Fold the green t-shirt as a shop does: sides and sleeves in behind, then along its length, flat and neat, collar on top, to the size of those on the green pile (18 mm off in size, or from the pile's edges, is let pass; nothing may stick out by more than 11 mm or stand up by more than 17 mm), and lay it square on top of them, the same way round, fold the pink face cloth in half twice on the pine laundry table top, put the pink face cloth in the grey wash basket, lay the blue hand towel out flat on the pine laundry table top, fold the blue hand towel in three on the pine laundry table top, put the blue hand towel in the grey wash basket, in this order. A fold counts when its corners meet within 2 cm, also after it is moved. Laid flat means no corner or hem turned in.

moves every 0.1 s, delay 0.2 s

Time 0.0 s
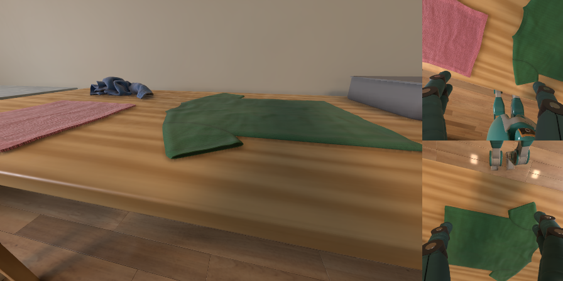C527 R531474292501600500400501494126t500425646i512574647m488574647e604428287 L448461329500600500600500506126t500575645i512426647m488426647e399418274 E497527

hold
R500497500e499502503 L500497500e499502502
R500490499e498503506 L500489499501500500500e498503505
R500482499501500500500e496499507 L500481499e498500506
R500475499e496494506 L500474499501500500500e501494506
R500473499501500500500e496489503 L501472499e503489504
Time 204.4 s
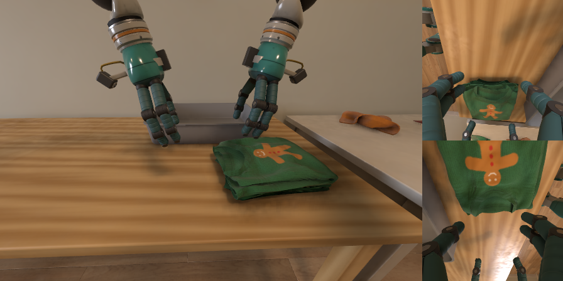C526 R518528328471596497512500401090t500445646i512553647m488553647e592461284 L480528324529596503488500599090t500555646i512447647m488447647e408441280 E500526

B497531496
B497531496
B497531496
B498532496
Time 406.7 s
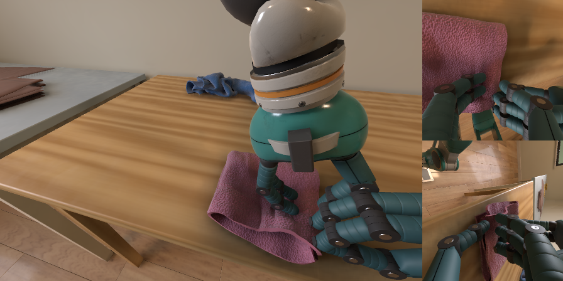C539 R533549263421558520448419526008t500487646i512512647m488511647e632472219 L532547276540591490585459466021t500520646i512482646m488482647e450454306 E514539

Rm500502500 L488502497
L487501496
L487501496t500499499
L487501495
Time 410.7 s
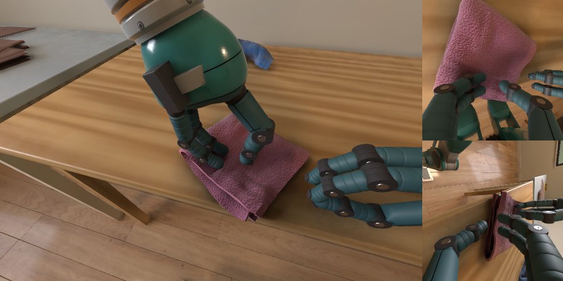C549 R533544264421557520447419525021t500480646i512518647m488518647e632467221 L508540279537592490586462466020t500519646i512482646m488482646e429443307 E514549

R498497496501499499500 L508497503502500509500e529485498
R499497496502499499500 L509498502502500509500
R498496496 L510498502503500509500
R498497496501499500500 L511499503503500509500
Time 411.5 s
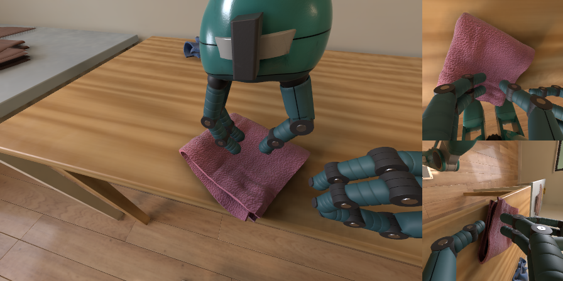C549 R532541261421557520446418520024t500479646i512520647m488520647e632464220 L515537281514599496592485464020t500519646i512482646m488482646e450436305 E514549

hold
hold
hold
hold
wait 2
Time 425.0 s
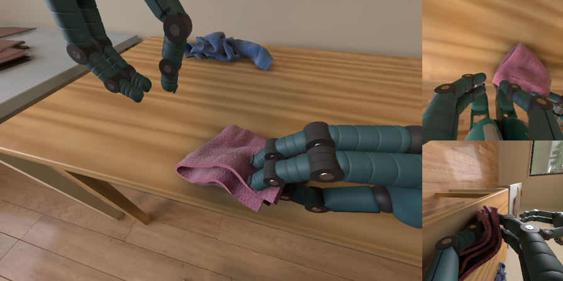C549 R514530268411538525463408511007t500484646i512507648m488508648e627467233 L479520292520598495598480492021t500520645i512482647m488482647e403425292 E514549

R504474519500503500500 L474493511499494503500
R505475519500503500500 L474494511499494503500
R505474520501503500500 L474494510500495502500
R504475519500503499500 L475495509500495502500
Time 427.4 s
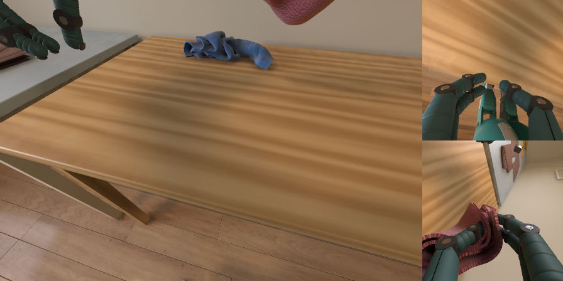C549 R527480316432550554461413531006t500483646i512507648m488507647e608410236 L454514301513599497599487510021t500520645i512482647m488482647e383427277 E514549

hold
hold
hold
hold
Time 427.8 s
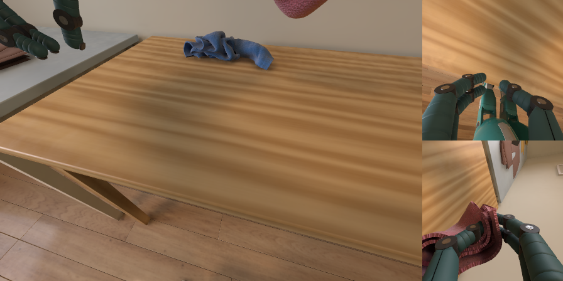C549 R528479318433550555461413531006t500483646i512507648m488507647e607409236 L454514301513599497599487510021t500520645i512482647m488482647e383427277 E514549

hold
R500500501
hold
hold
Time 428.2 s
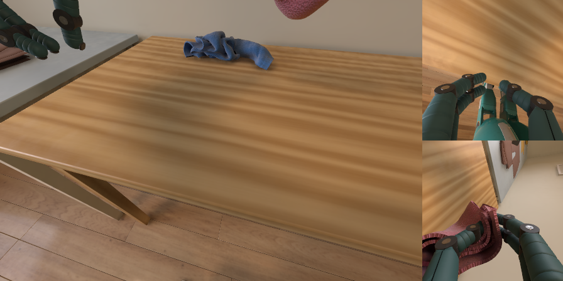C549 R528479318433550555461413531006t500483646i512507648m488507647e607409237 L454514301513599497599487510021t500520645i512482647m488482647e383427277 E514549

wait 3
B500498500
B500496500
B501495500
B501493500
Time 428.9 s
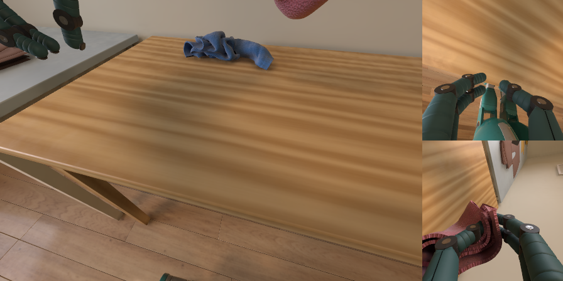C549 R528479318433550555461413531006t500483646i512507648m488507647e607409237 L454514301513599497599487510021t500520645i512482647m488482647e383427277 E514549

R500500500 B501492500
B501491500
B501489500
B501487500
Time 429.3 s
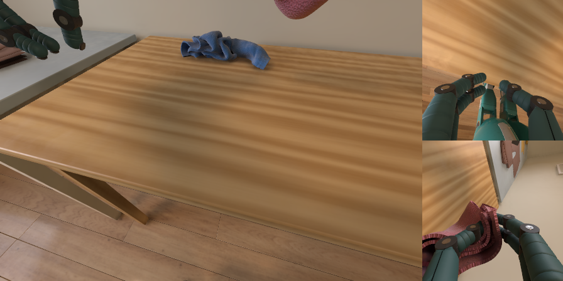C549 R528479318433550555461413531006t500483646i512507648m488507647e608409236 L454514301513599497599487510021t500520645i512482647m488482647e383427277 E514549

B501486500
B501485500
B501484500
B501482500
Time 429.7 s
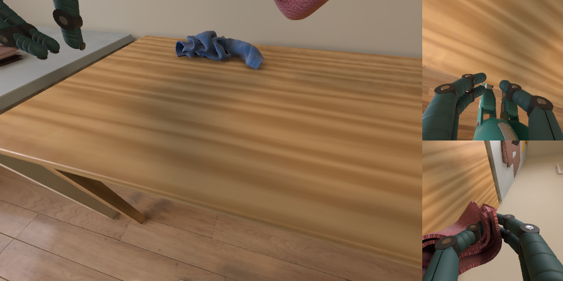C549 R528479318433550555461413531006t500483646i512507648m488507647e608409236 L454514301513599497599487510021t500520645i512482647m488482647e384427277 E514549

B502480500
B502479500
B502478500
B502477500
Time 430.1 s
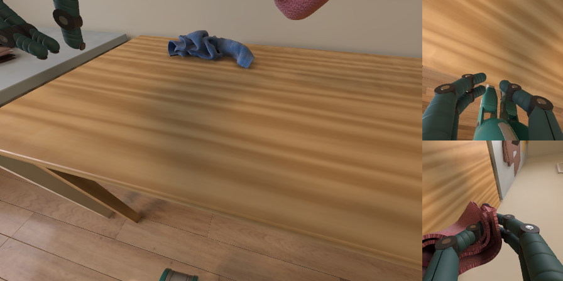C549 R528479318433550555461413531006t500483646i512507648m488507647e608409236 L454514301513599497599487510021t500520645i512482647m488482647e384427277 E514549

B502476500
B502474500
B502473499
B502472499
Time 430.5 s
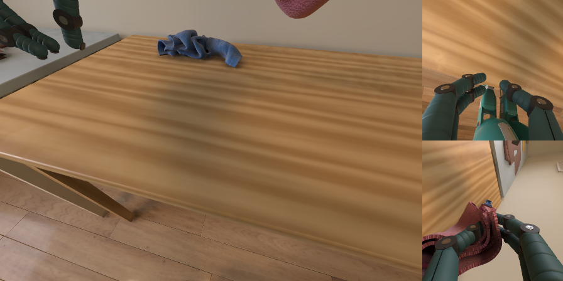C549 R528479318433550555461413531006t500483646i512507648m488507647e609409236 L454514301513599497599487510021t500520645i512482647m488482647e384427277 E514549

B503471500
B503470500
B503469500
B502468500
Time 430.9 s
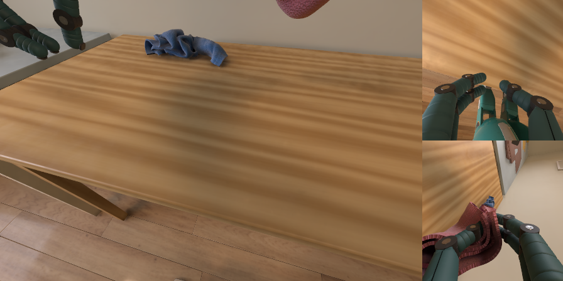C549 R528479318433550555461413531006t500483646i512507648m488507647e609409236 L454514301513599497599487510021t500520645i512482647m488482647e385427277 E514549

B502467500
B503466500
B503466500
R501500501499500500500 B503465500
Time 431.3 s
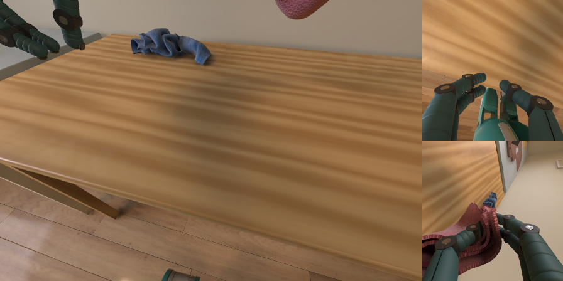C549 R528479318433550555461413531006t500483646i512507648m488507647e609409236 L454514301513599497599487510021t500520645i512482647m488482647e385427277 E514549

R500500500 B503464500
B503463500
B503462500
B503462500
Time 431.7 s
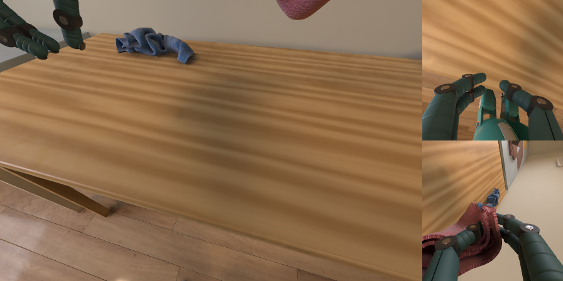C549 R528479318433550555461413532006t500483646i512507648m488507647e608408236 L454514301513599497599487510021t500520645i512482647m488482647e385427277 E514549

B504461500
B504461500
B503461499
B503460499
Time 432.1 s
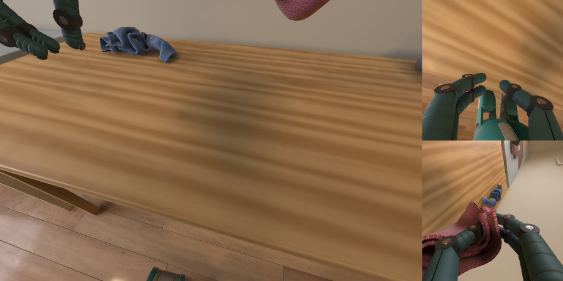C549 R528479318433550555461413532006t500483646i512507648m488507647e606408237 L454514301513599497599487510021t500520645i512482647m488482647e383427277 E514549

B503460500
B504460500
B504460500
B503460500
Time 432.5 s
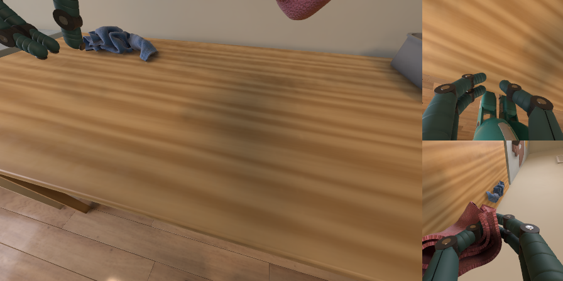C549 R528479318433550555461413532006t500483646i512507648m488507647e606408237 L454514301513599497599487510021t500520645i512482647m488482647e383427277 E514549

B503459500
B503459500
B504460500
B504460500
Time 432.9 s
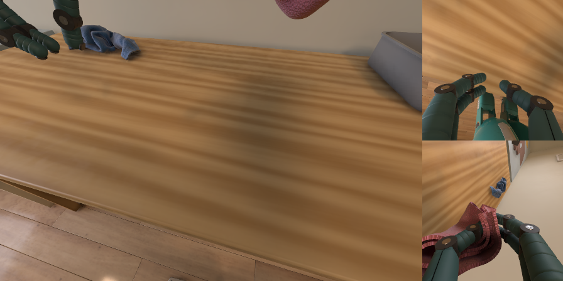C549 R528479318433550555461413532006t500483646i512507648m488507647e608408236 L454514301513599497599487510021t500520645i512482647m488482647e385427277 E514549

B503460500
B503459500
B503460500
B504460500
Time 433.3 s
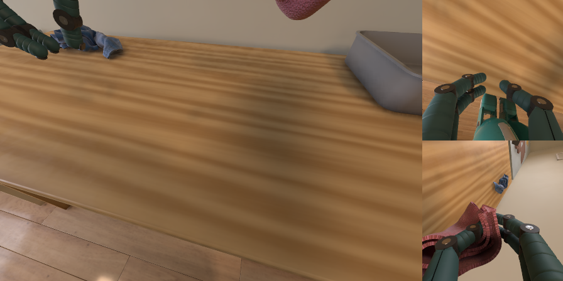C549 R528479318433550555461414532006t500483646i512507648m488507647e606408237 L454514301513599497599487510021t500520645i512482647m488482647e383427277 E514549

B504461499
B503461499
B503462500
B503463500
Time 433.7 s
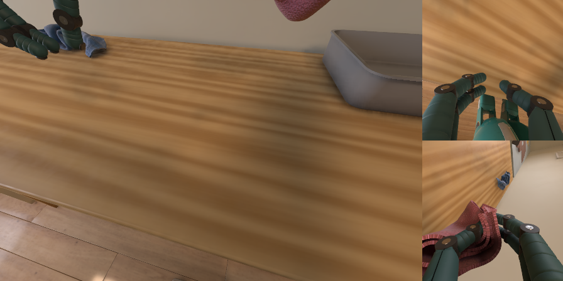C549 R528479318433550555461414532006t500483646i512507648m488507647e606408236 L454514301513599497599487510021t500520645i512482647m488482647e383427277 E514549

B503463500
B503463500
B503464500
B503465500
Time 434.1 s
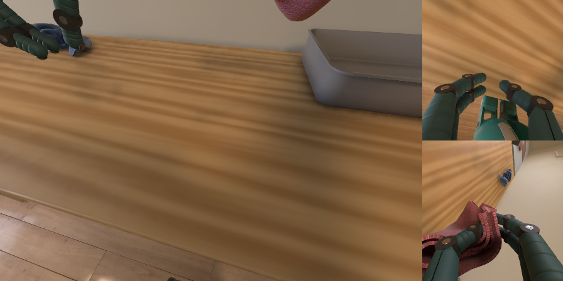C549 R528479318433550555461414532006t500483646i512507648m488507647e608408236 L454514301513599497599487510021t500520645i512482647m488482647e385427277 E514549

B503466500
B503467500
B503467500
B503468500
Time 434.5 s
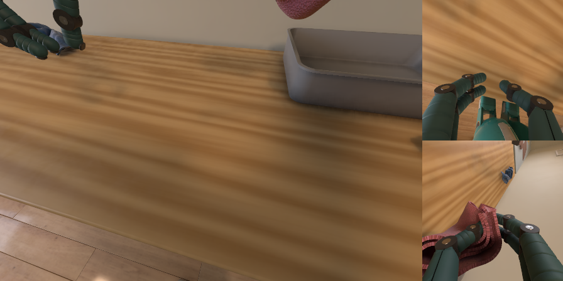C549 R528479318433550555461413532006t500483646i512507648m488507647e606408237 L454514301513599497599487510021t500520645i512482647m488482647e383427277 E514549

B502469500
B502470500
B503471500
B503473500
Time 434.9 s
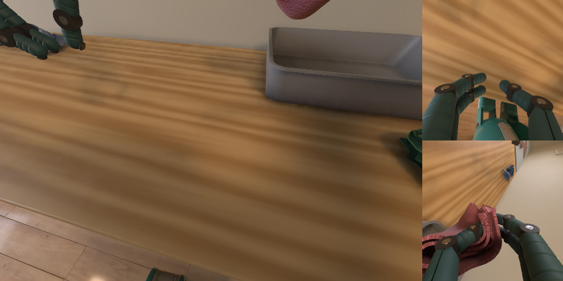C549 R528479318433550555461413532006t500483646i512507648m488507647e607408236 L454514301513599497599487510021t500520645i512482647m488482647e384427277 E514549

B502474500
B502475500
B502476499
B502477499
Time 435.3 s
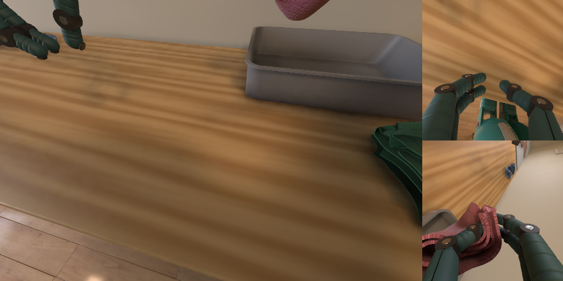C549 R528479318433550555461413532006t500483646i512507648m488507647e606408237 L454514301513599497599487510021t500520645i512482647m488482647e383427277 E514549

B502478500
B502480500
B501481500
B501482500
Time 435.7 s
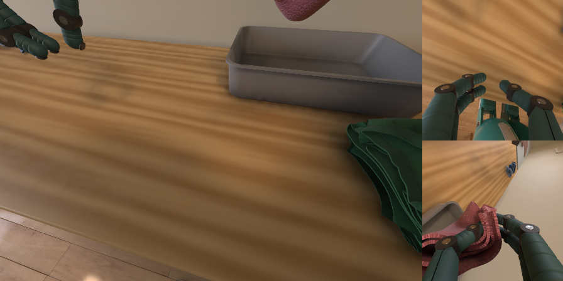C549 R528479318433550555461413532006t500483646i512507648m488507647e606408237 L454514301513599497599487510021t500520645i512482647m488482647e383427277 E514549

B501484500
B501485500
B501487500
B502488500
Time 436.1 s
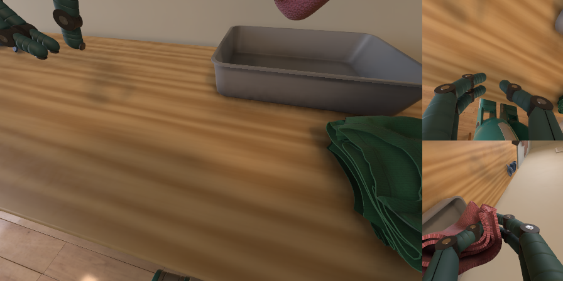C549 R528479318433550555461413532006t500483646i512507648m488507647e606408237 L454514301513599497599487510021t500520645i512482647m488482647e383427277 E514549

B501490500
B501491500
B501492500
B500494500
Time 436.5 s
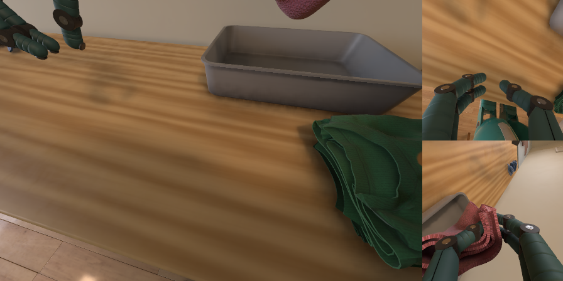C549 R528479318433550555461413532006t500483646i512507648m488507647e606408236 L454514301513599497599487510021t500520645i512482647m488482647e383427277 E514549

B500496500
B500497500
hold
hold
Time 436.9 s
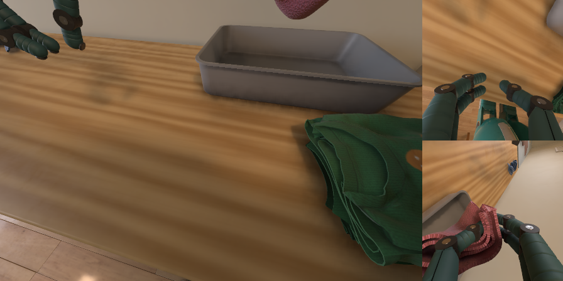C549 R528479318433550555461413532006t500483646i512507648m488507647e606408237 L454514301513599497599487510021t500520645i512482647m488482647e383427277 E514549

hold
hold
E495493
E479470
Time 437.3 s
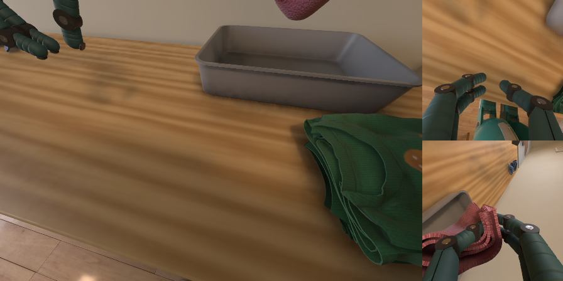C549 R528479318433550555461413532006t500483646i512507648m488507647e606408237 L454514301513599497599487510021t500520645i512482647m488482647e383427277 E514549

E456438
E436410
E427398
E433406
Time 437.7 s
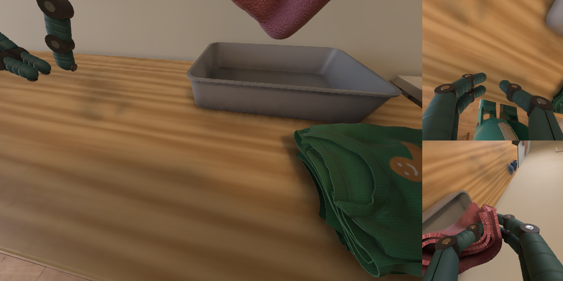C540 R518482319427550547458413527006t500483646i512507648m488507647e604411247 L447517294514599498597487521021t500520645i512482647m488482647e378430262 E508540

E453434
hold
hold
hold
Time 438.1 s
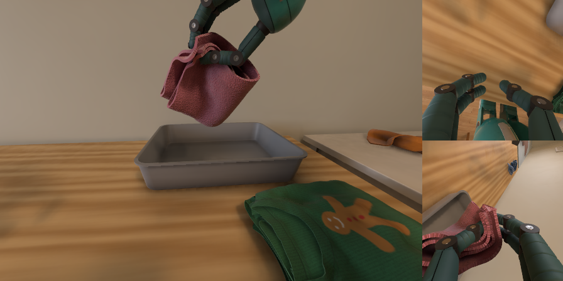C519 R493491319418550526452413515006t500483646i512507648m488507647e596420272 L431526276514599502588487546021t500520645i512482647m488482647e374439227 E493519

hold
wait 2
R502500504500501500500
R504500509500502500500
R505500513500503500500
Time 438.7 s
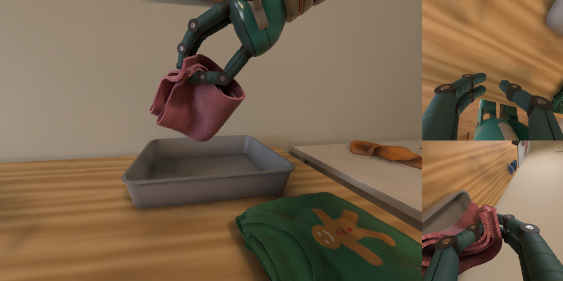C517 R492492319417550525452413515006t500483646i512507648m488507647e595421274 L430526274514599502587487548021t500520645i512482647m488482647e374440224 E491517

R506500517500504500500e501501501
R509500522500505499500e499502502
R511500525499506499500e497499501
R512501528499507500500e494498502
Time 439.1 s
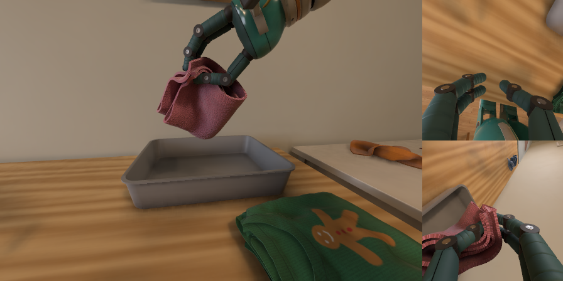C517 R494492325419550529453414517006t500484646i512507648m488507647e594421274 L430526274514599502587487548021t500520645i512482647m488482647e374440224 E491517

R513500531500508500500e496502504
R515502534500508499500e495504506
R516503536500509499500
R515503536500509500500
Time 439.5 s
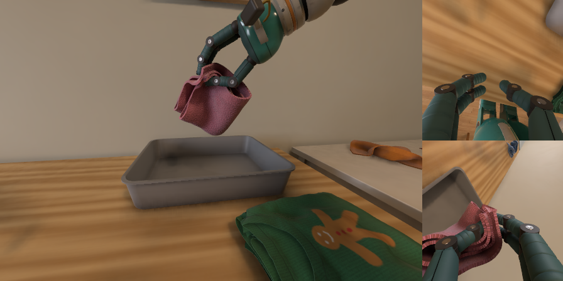C517 R500493339422551537454414522006t500484646i512507648m488507647e592421276 L430527274514599502587487548021t500520645i512482647m488482647e374440224 E491517

R516504536500508500500e494507509
R516507536500507499500e495509510
R516510536499508499500e495514512 Le499503500
R516514536499508499500
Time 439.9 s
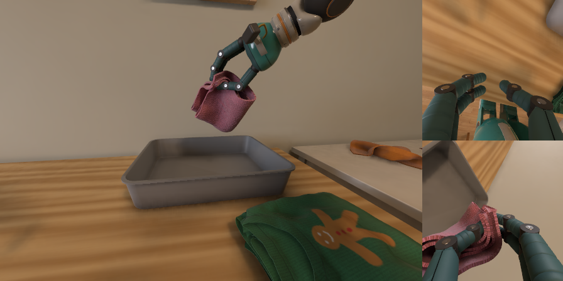C517 R507494355428552546456414528006t500484646i512507648m488507647e589424280 L430526274514599502587487548021t500520645i512482647m488482647e374440224 E491517

R516516535500507499500e494518514
R515522532500506499500
R515521531500506500500
R513521527499506500500
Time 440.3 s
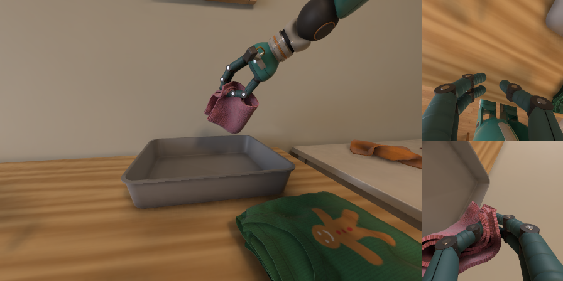C517 R514502372434553553458415534006t500484646i512507648m488507647e586432286 L430526274514599502587487548021t500520645i512482647m488482647e374440224 E491517

R511518523500506499500e497520511
R509515519500504499500
R509513516500504500500
R506510513500503500500
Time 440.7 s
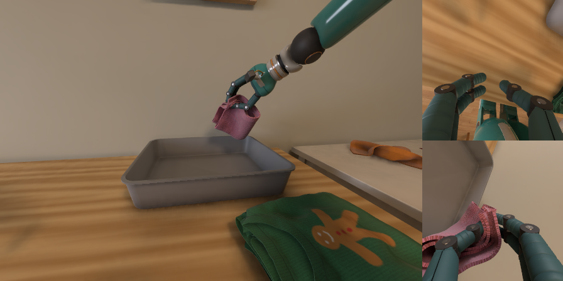C517 R519510382439554557460416537006t500484646i512507648m488507647e583440291 L430526274514599502587487548021t500520645i512482647m488482647e374440224 E491517

R504509509500502500500
hold
R501501501
hold
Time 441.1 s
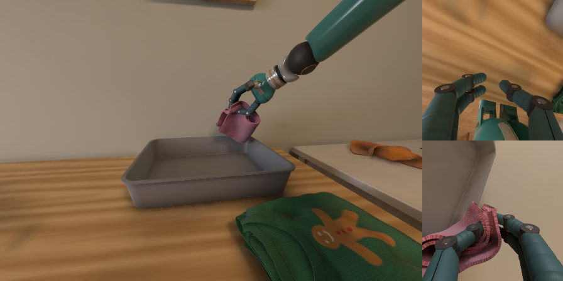C517 R522514387441554560462416538006t500484646i512507648m488507647e582444293 L430526274514599502587487548021t500520645i512482647m488482647e374440224 E491517

hold
hold
hold
hold
